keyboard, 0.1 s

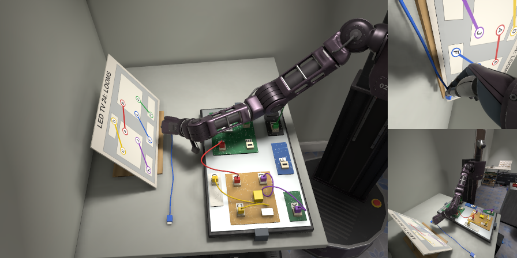R -147 987 809, -7 68 73, -100 -9 -2, 0, tips 12 35 106, 14 46 106, 5 38 53, -9 36 47, -18 35 43. Base. Camera 1040, -5 78 63, 100 6 0

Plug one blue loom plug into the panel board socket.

> r11
